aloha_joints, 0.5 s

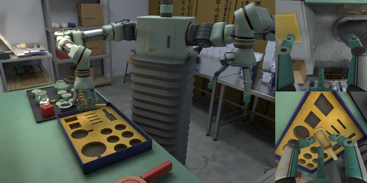R joints 84 42 -93 107 -128 102 52, 477 -199 1016, 0 0 -100, -95 32 0, 35, tips 0 -24 145, 28 16 147, -19 9 145. L joints 123 75 -109 117 -118 121 -90, 376 404 1180, 0 0 -100, 0 -100 0, 142, tips 0 82 147, 71 -41 147, -71 -41 147. Torso joints 491. Base. Camera 1157 428 1456, -82 -43 -38, -47 88 0
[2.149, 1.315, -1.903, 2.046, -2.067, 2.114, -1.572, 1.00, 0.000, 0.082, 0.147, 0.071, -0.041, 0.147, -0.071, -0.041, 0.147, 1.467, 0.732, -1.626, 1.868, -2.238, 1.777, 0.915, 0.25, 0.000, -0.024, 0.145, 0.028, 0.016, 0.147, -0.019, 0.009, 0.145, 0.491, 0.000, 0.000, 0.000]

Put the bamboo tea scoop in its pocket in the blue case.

[2.148, 1.315, -1.903, 2.046, -2.066, 2.114, -1.572, 1.00, 0.000, 0.082, 0.147, 0.071, -0.041, 0.147, -0.071, -0.041, 0.147, 1.491, 0.725, -1.690, 1.969, -2.230, 1.727, 0.635, 0.14, 0.000, -0.022, 0.145, 0.020, 0.012, 0.144, -0.013, 0.009, 0.144, 0.491, 0.000, 0.000, 0.000]
